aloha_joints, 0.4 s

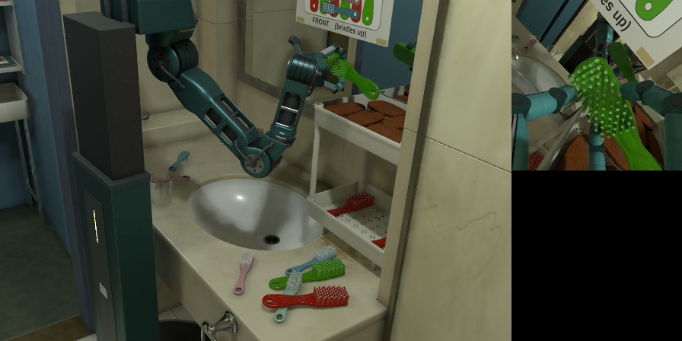R joints 63 43 123 105 -110 71, 455 -226 465, 98 10 -16, 14 -96 25, 52, tips 0 -33 151, 32 19 151, -28 16 151. Torso joints 664. Base. Camera -636 -1215 855, 57 69 -43, 78 -63 3
[1.107, 0.751, 2.153, 1.839, -1.926, 1.241, 0.35, 0.000, -0.033, 0.151, 0.032, 0.019, 0.151, -0.028, 0.016, 0.151, 0.664, 0.000, 0.000, 0.000]

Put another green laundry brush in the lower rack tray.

[1.132, 0.769, 2.122, 1.870, -1.927, 1.264, 0.25, 0.001, -0.030, 0.151, 0.013, 0.011, 0.144, -0.015, 0.017, 0.148, 0.664, 0.000, 0.000, 0.000]
